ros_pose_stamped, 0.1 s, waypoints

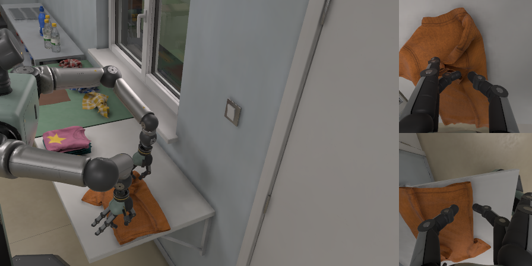R 457 -119 844, 0 0 -100, -94 -33 0, 26, tips 0 -23 145, 23 101 130, 0 21 147, -23 103 129. L 530 186 830, -16 0 -99, 99 3 -16, 12, tips 0 13 145, 23 -58 154, 0 -16 146, -23 -63 150. Base. Camera 467 -1229 2049, 19 81 -55, 98 -14 12
right_pose: {position: {x: 0.4572, y: -0.1193, z: 0.8443}, orientation: {x: -0.815, y: 0.579, z: 0.001, w: 0.002}}
right_gripper: {position: 0.0261}
right_thumb: {thumb_x: 0.0000, thumb_y: -0.0227, thumb_z: 0.1455}
right_index: {index_x: 0.0230, index_y: 0.1013, index_z: 0.1305}
right_middle: {middle_x: 0.0000, middle_y: 0.0211, middle_z: 0.1468}
right_ring: {ring_x: -0.0230, ring_y: 0.1030, ring_z: 0.1287}
left_pose: {position: {x: 0.5299, y: 0.1855, z: 0.8303}, orientation: {x: -0.693, y: -0.717, z: 0.056, w: 0.056}}
left_gripper: {position: 0.0115}
left_thumb: {thumb_x: 0.0000, thumb_y: 0.0132, thumb_z: 0.1447}
left_index: {index_x: 0.0230, index_y: -0.0583, index_z: 0.1542}
left_middle: {middle_x: 0.0000, middle_y: -0.0161, middle_z: 0.1463}
left_ring: {ring_x: -0.0230, ring_y: -0.0628, ring_z: 0.1504}
base: {forward: 0.0000, left: 0.0000, turn_left: 0.000}

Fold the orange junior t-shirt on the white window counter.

right_pose: {position: {x: 0.4579, y: -0.1196, z: 0.8444}, orientation: {x: -0.815, y: 0.579, z: 0.001, w: 0.002}}
right_gripper: {position: 0.0262}
right_thumb: {thumb_x: 0.0000, thumb_y: -0.0226, thumb_z: 0.1455}
right_index: {index_x: 0.0230, index_y: 0.1023, index_z: 0.1299}
right_middle: {middle_x: 0.0000, middle_y: 0.0214, middle_z: 0.1463}
right_ring: {ring_x: -0.0230, ring_y: 0.1033, ring_z: 0.1281}
left_pose: {position: {x: 0.5300, y: 0.1854, z: 0.8301}, orientation: {x: -0.696, y: -0.714, z: 0.058, w: 0.052}}
left_gripper: {position: 0.0116}
left_thumb: {thumb_x: 0.0000, thumb_y: 0.0133, thumb_z: 0.1448}
left_index: {index_x: 0.0230, index_y: -0.0569, index_z: 0.1549}
left_middle: {middle_x: 0.0000, middle_y: -0.0159, middle_z: 0.1463}
left_ring: {ring_x: -0.0230, ring_y: -0.0512, ring_z: 0.1531}
base: {forward: 0.0000, left: -0.0001, turn_left: -0.001}
